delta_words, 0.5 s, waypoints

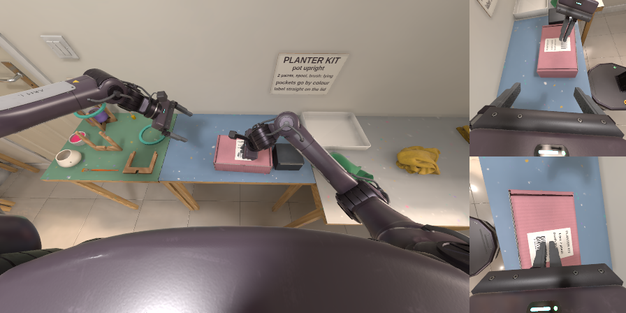R 38 571 388, -26 89 37, 12 -35 93, 6. L -196 479 439, 66 75 11, -8 21 -97, 110. Base. Head 0 58. Camera 685, 0 85 53, 100 0 0

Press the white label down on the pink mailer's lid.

R right 2 down 16 away 24 tipnear 18 ccw 5 tipleft 11 open 2 L right 1 up 1 tipaway 0 B501500500
